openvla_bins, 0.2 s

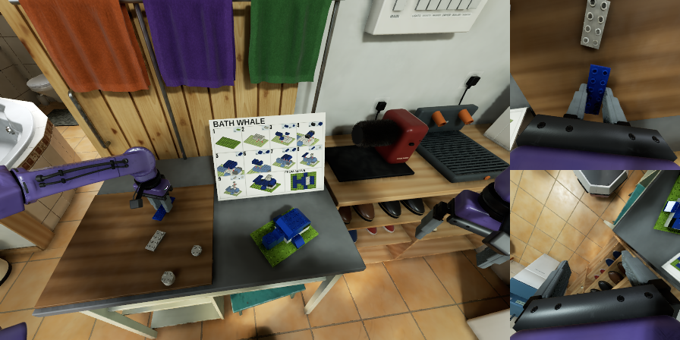R 398 151 413, 0 72 70, -82 -39 41, 94. L -315 124 700, 0 71 70, -98 -15 16, 31. Base. Camera 634, 0 -71 -70

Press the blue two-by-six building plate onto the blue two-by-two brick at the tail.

128 128 128 128 128 128 255 158 126 113 128 121 121 1 128 128 128
